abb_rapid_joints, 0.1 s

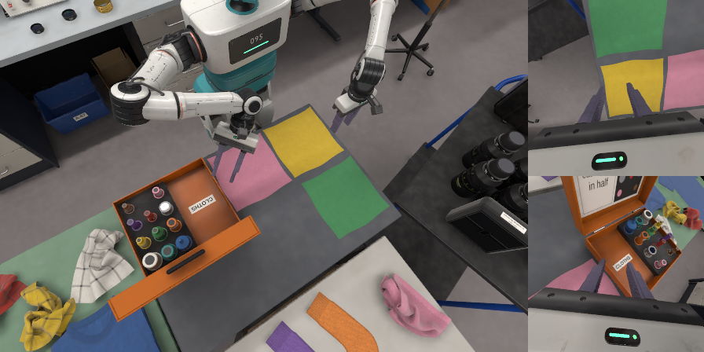R joints 121 43 -119 126 -99 103 123, 420 -314 1018, 26 -58 -77, -76 -62 21, 50. L joints 128 21 -127 87 -52 75 -135, 495 131 1032, 0 0 -100, -5 -100 0, 50. Torso joints 363. Base. Camera 758 -439 1849, -29 26 -92, 58 81 5
T_ROB_R: MoveAbsJ [121.5,42.6,-118.6,126.1,-99.1,103.5,122.9], vmax, fine, tool0;
T_ROB_R: g_MoveTo 50.1;
T_ROB_L: MoveAbsJ [127.7,21.5,-126.9,86.8,-52.4,74.9,-134.5], vmax, fine, tool0;
T_ROB_L: g_MoveTo 50.3;
Set_torso [362.9];
Set_base [0.0,0.0,0.0];

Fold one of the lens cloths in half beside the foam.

T_ROB_R: MoveAbsJ [119.6,41.4,-116.3,125.7,-98.3,103.2,111.8], vmax, fine, tool0;
T_ROB_L: MoveAbsJ [127.7,21.5,-126.9,86.8,-52.4,74.8,-134.5], vmax, fine, tool0;
